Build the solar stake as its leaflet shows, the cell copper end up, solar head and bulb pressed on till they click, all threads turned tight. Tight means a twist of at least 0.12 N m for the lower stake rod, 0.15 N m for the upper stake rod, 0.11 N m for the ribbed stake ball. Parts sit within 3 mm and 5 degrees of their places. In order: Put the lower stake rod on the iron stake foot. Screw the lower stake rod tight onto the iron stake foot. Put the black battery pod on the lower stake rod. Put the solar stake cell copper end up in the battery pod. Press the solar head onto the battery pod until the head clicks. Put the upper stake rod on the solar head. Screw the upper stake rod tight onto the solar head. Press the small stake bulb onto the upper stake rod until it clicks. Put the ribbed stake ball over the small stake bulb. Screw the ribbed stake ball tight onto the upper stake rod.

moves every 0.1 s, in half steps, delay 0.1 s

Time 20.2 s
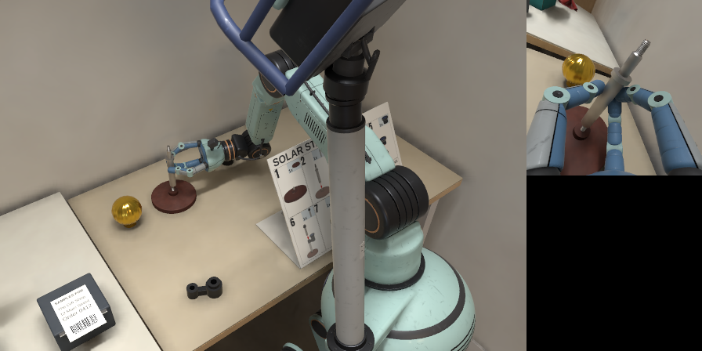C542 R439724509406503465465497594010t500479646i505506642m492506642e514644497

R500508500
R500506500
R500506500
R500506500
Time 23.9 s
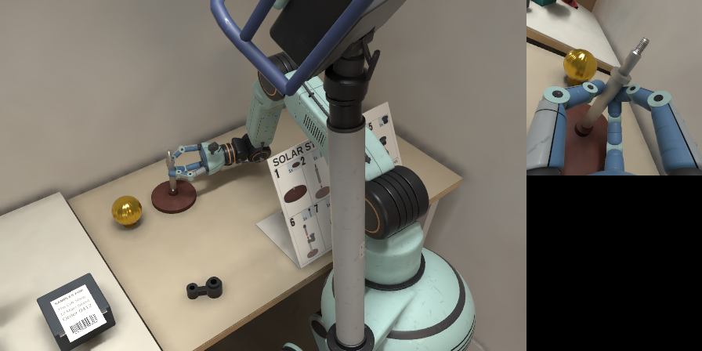C542 R439726509406503465465496594010t500478646i506506642m492505642e514646498

R500498497
R496496498
hold
hold
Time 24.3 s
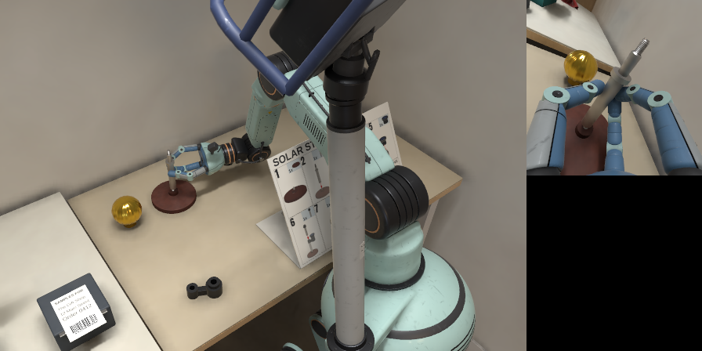C542 R438725508406503465465496594010t500478646i506506642m492505642e514645498

R500502500
hold
R500502500
R500502500
R500504500
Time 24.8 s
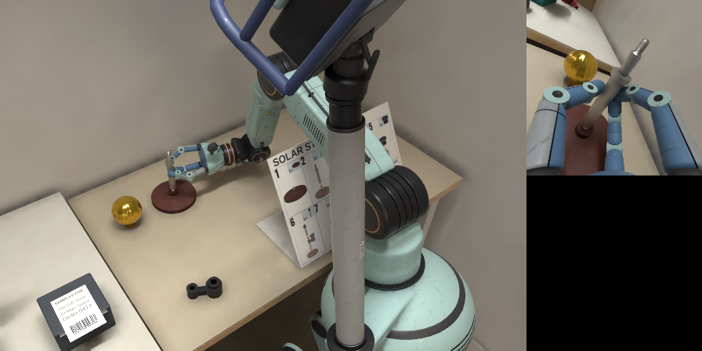C542 R438726508406503465465497594010t500478646i506506642m492505642e514646498

hold
hold
R501502502
R500500503
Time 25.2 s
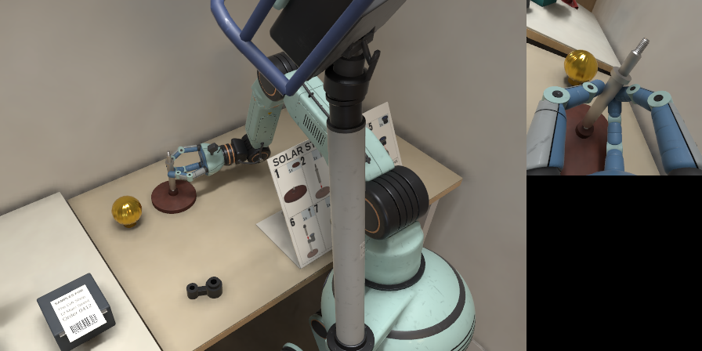C542 R438726508406503465465496594010t500478646i506506642m492505642e514646498

R498498504
hold
R500496503
R500496503
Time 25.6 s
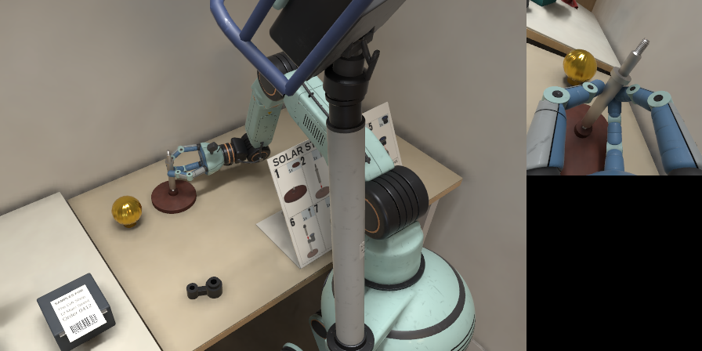C542 R438726509406503465465497594010t500478646i506506642m492505642e514646498

R498500501
hold
R500502500
R500502500
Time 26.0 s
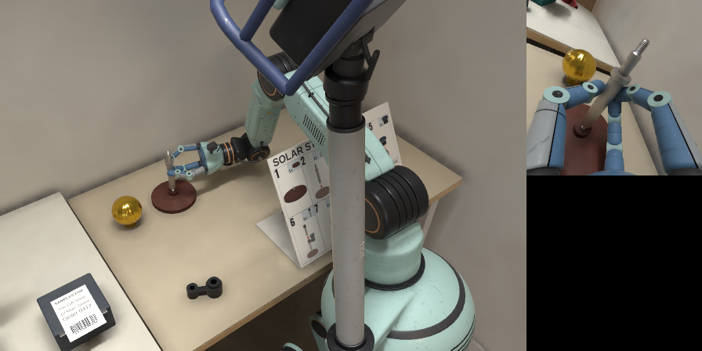C542 R438726509406503465465497594010t500478646i506506642m492505642e514646498

R500502500
R500502500
R500502500
R500502500
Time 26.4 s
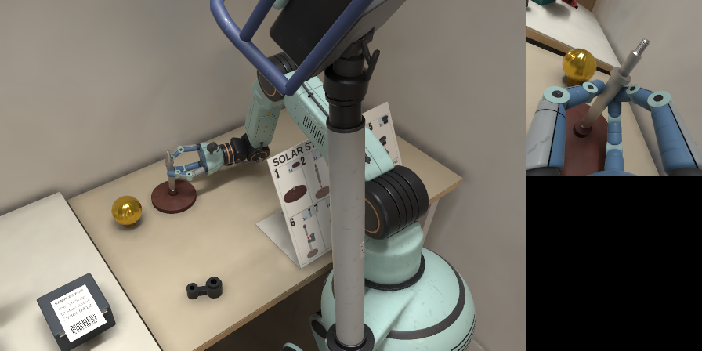C542 R438726509406503465465496594010t500478646i506506642m492505642e514646498

R500502500
R500502500
R500504500
hold
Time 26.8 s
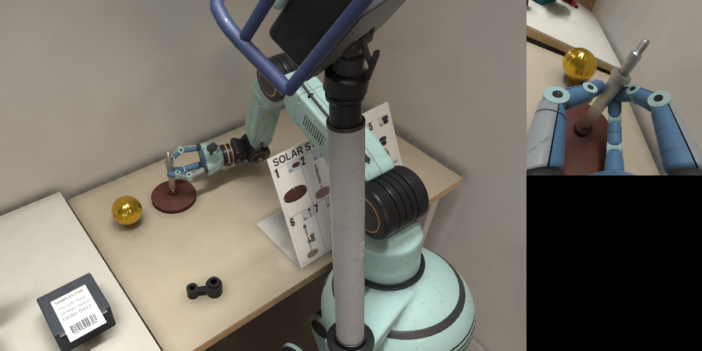C542 R438727509406503465465496594010t500478646i506506642m492505642e514647498

R502502499
R502502499
R500504500
hold
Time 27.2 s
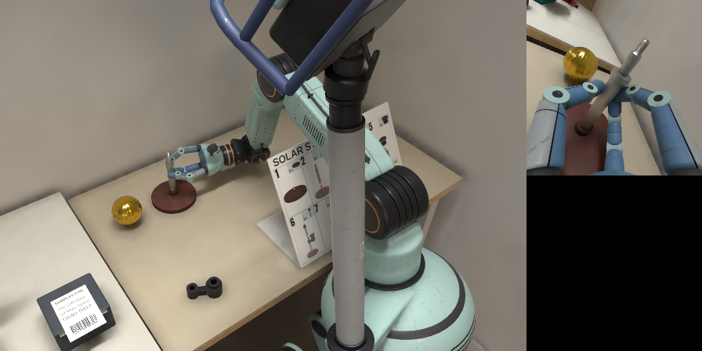C542 R438727509406503465465496594010t500478646i506506642m492505642e514647498

R500502500
R500502500
R502502499
R502504499
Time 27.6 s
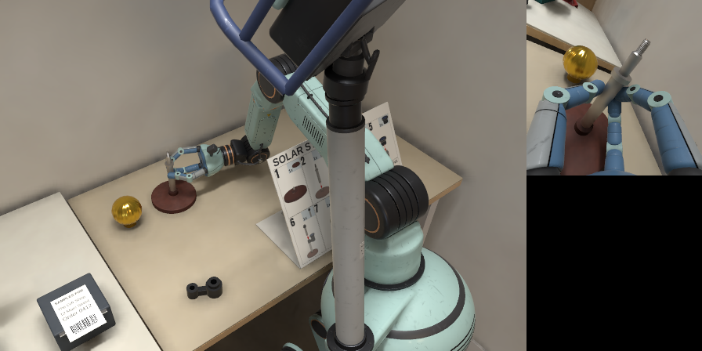C542 R438728509406503465465496594010t500478646i506506642m492505642e514648498

R500504500
R500506500
R500504500
hold
R500502500499502498500
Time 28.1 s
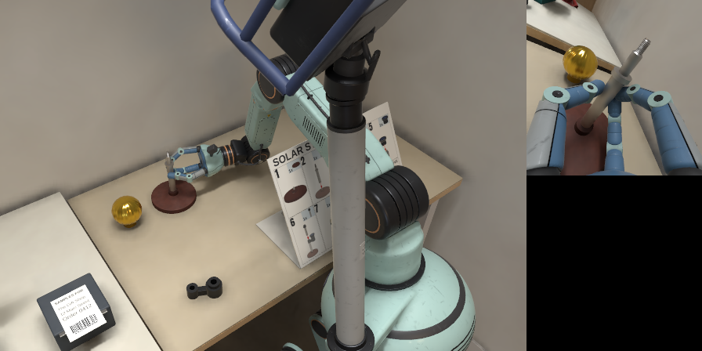C542 R438728509406503465465497594010t500478646i506506642m492505642e514648498

hold
R500502500497500500500
R500500500500500500500
hold
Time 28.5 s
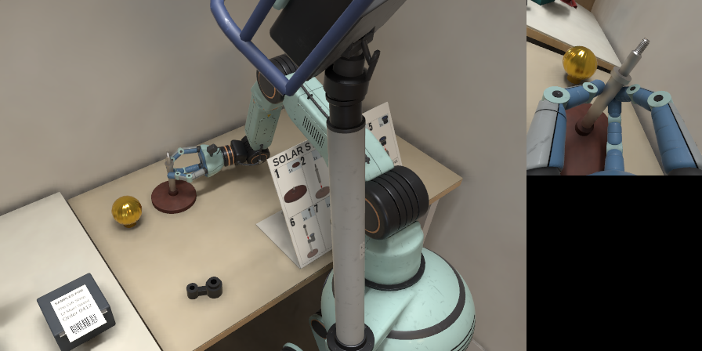C542 R438728509406503466466498594010t500478646i506506642m492505642e514648498

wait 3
Rt500514494i499493498m501496499
Rt500501500i500499500m500499500
Rt500498500i502501500m498501500
Rt500496500i504501500m496501500
Rt500491500i514507502m488505502
Rt500482499i527513503m476512503
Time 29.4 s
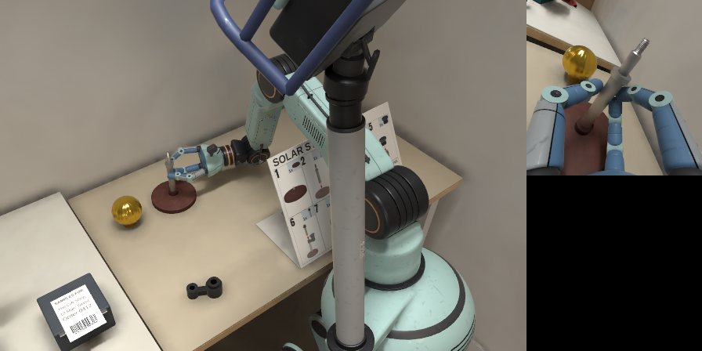C542 R438728510406503466466497594015t500475647i507507642m491507642e514648498

Rt500488500i525512503m479511504
Rt500495500i515507502m487508503
Ri505502501
hold
